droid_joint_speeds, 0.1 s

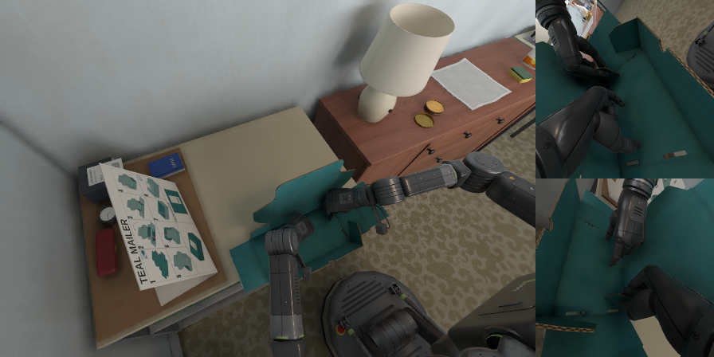R joints 78 3 -84 85 53 -61 22, 478 160 849, 12 -6 -99, 49 87 1, 0, tips 14 38 123, 17 50 125, 6 45 63, -10 43 56, -22 42 51. L joints 43 62 -41 98 96 -66 -67, 469 299 817, 21 4 -98, -13 99 1, 49, tips 15 -3 124, 15 -90 125, 6 -43 74, -10 -40 66, -21 -39 60. Torso joints 244. Base. Camera 308 524 1629, 43 -25 -87, -45 -89 4

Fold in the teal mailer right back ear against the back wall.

[-0.03, -0.01, -0.01, -0.01, -0.03, 0.00, 0.04, 1.00, 0.000, 0.000, 0.000, 0.000, 0.000, 0.000, 0.000, 0.000, 0.000, 0.000, 0.000, 0.000, 0.000, 0.000, 0.000, 0.00, 0.00, 0.00, 0.00, 0.00, 0.00, 0.00, 0.64, 0.000, 0.000, 0.000, 0.000, 0.000, 0.000, 0.000, 0.000, 0.000, 0.000, 0.000, 0.000, 0.000, 0.000, 0.000, 0.000, 0.000, 0.000, 0.00]
